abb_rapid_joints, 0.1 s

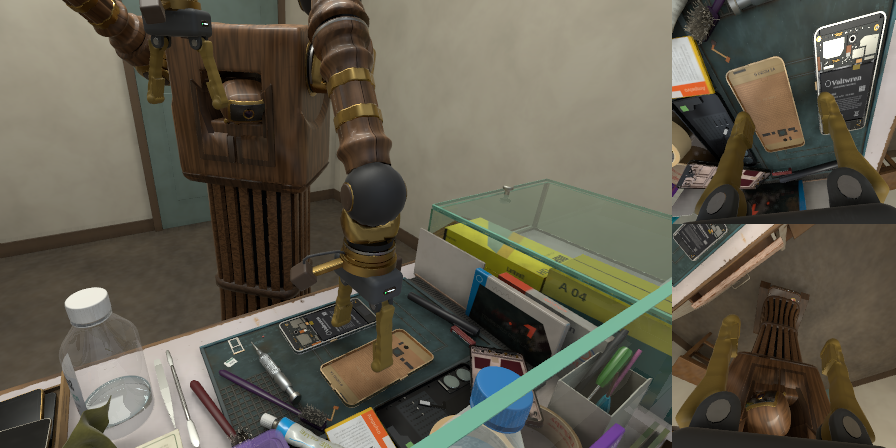R joints 123 7 85 96 121 86 -94, 362 45 324, 0 0 -100, 0 -100 0, 100. L joints 116 3 -20 84 29 -37 -79, 507 370 46, -1 -1 -100, -69 -73 1, 80. Torso joints 361. Camera 896 417 397, -88 -20 -42, -24 97 4
T_ROB_R: MoveAbsJ [123.0,7.2,84.6,95.7,121.5,86.3,-94.1], vmax, fine, tool0;
T_ROB_R: g_MoveTo 100.0;
T_ROB_L: MoveAbsJ [116.3,3.4,-19.9,84.0,28.6,-36.7,-79.0], vmax, fine, tool0;
T_ROB_L: g_MoveTo 80.0;
Set_torso [360.9];

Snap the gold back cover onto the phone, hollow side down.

T_ROB_R: MoveAbsJ [123.0,7.2,84.6,95.7,121.5,86.4,-94.2], vmax, fine, tool0;
T_ROB_L: MoveAbsJ [114.7,5.5,-21.2,79.6,28.0,-38.9,-78.8], vmax, fine, tool0;
